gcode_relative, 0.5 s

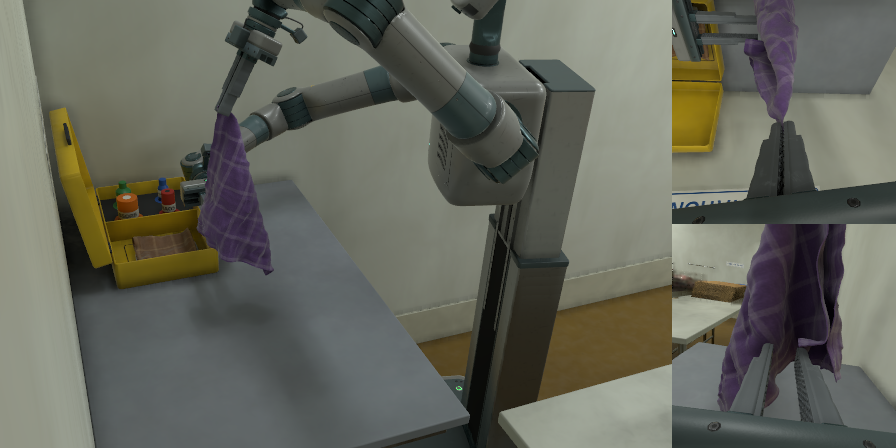R 612 32 220, -28 96 -4, 96 28 0, 26. L 605 80 504, 44 23 -87, -46 89 0, 2. Base. Camera 572 1495 1045, -12 -86 -49, -99 12 4

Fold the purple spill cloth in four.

T1 G91 G1 X0.0 Y0.2 Z1.5
T2 G91 G1 X0.0 Y0.0 Z0.0 A0.0 B0.0 C0.0 S3.0
